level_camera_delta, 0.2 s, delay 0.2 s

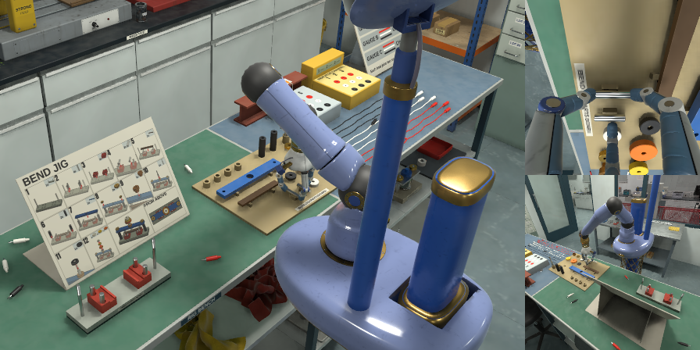R 166 1186 1610, 1 100 1, -31 -1 95, 61, tips 0 -34 147, 30 19 147, -39 22 147. Base. Camera 1218, 3 58 82, 100 -5 0

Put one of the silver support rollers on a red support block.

R484459484500500500485t500508498i492490497m500500500 B500500500
